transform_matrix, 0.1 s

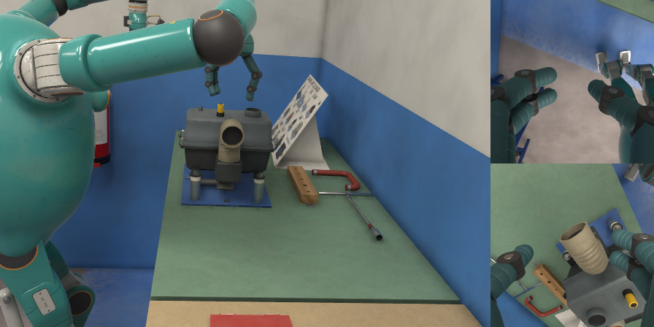R 406 -262 339, -1 0 -100, -49 87 1, 75, tips 0 -47 145, 12 45 147, -12 45 146. L 403 277 335, 1 4 -100, -25 -97 -4, 30, tips 0 24 146, 12 -23 146, -12 -23 146. Base. Camera -278 -1263 572, 56 76 -32, 82 -57 7
right matrix: -0.871 -0.490 -0.013 0.406 -0.490 0.871 -0.001 -0.262 0.011 0.006 -1.000 0.339; gripper: 0.075; thumb: 0.000 -0.047 0.145; index: 0.012 0.045 0.147; middle: -0.012 0.045 0.146
left matrix: 0.968 -0.250 0.005 0.403 -0.250 -0.967 0.042 0.277 -0.006 -0.042 -0.999 0.335; gripper: 0.030; thumb: 0.000 0.024 0.146; index: 0.012 -0.023 0.146; middle: -0.012 -0.023 0.146
base: 0.000 0.000 0.000

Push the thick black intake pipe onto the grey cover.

right matrix: -0.871 -0.490 -0.012 0.405 -0.490 0.871 0.000 -0.263 0.011 0.006 -1.000 0.339; middle: -0.012 0.046 0.146
left matrix: 0.968 -0.250 0.005 0.402 -0.250 -0.967 0.042 0.276 -0.006 -0.042 -0.999 0.335; middle: -0.012 -0.024 0.146
base: 0.040 0.018 0.000
